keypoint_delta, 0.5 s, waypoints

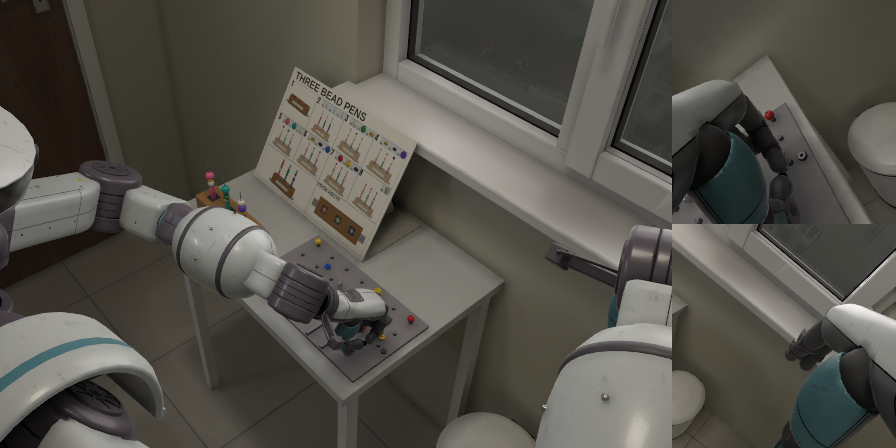R 346 649 506, -1 100 0, 64 1 77, 119, tips 21 -14 152, 30 130 154, 6 130 155. L 54 1062 832, 5 100 4, -79 6 -60, 0, tips 24 -44 133, 27 -70 136, 9 -55 80. Base. Camera 1823, 0 67 74, 100 0 0

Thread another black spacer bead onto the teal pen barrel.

R499499500500500501500501501 L427457591499500498499500498t500497498i501504498m500500499 B500500500
